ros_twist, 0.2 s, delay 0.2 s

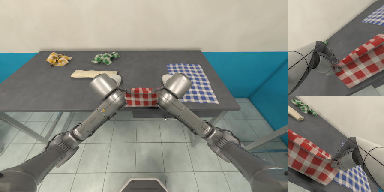R 588 -108 925, 21 0 -98, 98 1 21, 0, tips 17 42 136, 23 57 137, 8 56 136, -12 52 131. L 585 131 924, 21 0 -98, -98 0 -21, 0, tips 17 -41 136, 25 -55 136, 6 -59 137, -11 -51 131. Base. Head 0 48. Camera 132 0 1387, 67 0 -74, 0 -100 0

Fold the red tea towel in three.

right_twist: {linear: {x: 0.129, y: -0.001, z: -0.032}, angular: {x: 0.00, y: 0.49, z: 0.00}}
right_gripper: {position: 0.000}
right_thumb: {thumb_x: 0.000, thumb_y: 0.000, thumb_z: 0.000}
right_index: {index_x: 0.000, index_y: 0.000, index_z: 0.000}
right_middle: {middle_x: 0.000, middle_y: 0.000, middle_z: 0.000}
right_ring: {ring_x: 0.000, ring_y: 0.000, ring_z: 0.000}
left_twist: {linear: {x: 0.118, y: -0.001, z: -0.033}, angular: {x: 0.00, y: 0.48, z: 0.00}}
left_gripper: {position: 0.000}
left_thumb: {thumb_x: 0.000, thumb_y: 0.000, thumb_z: 0.000}
left_index: {index_x: 0.000, index_y: 0.000, index_z: 0.000}
left_middle: {middle_x: 0.000, middle_y: 0.000, middle_z: 0.000}
left_ring: {ring_x: 0.000, ring_y: 0.000, ring_z: 0.000}
cmd_vel: {linear: {x: 0.000, y: 0.000}, angular: {z: 0.00}}
head: {pan: 0.00, tilt: 0.00}
